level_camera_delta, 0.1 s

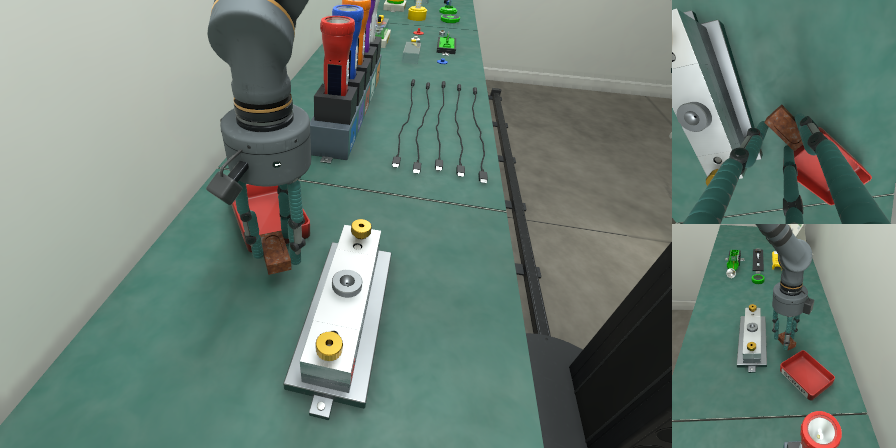R -74 399 408, 1 100 0, -95 1 -31, 49. Camera 462, 1 66 75, 100 -2 0

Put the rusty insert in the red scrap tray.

R488480555500495500491
